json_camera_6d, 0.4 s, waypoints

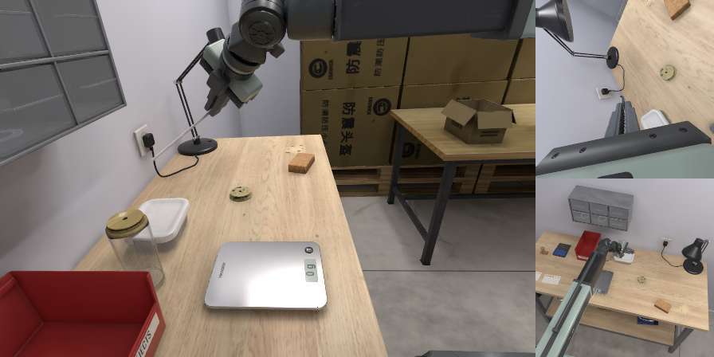R -120 -156 621, -44 30 84, 66 75 8, 5. Camera 439, -6 -88 -47
{"arm": {"position": [-0.120, -0.156, 0.621], "rotation": [0.606, -0.590, 0.533, 0.659, 0.748, 0.079], "gripper": 0.005}}

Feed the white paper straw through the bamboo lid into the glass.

{"arm": {"position": [-0.154, -0.152, 0.572], "rotation": [0.145, -0.906, 0.398, 0.807, 0.341, 0.482], "gripper": 0.007}}
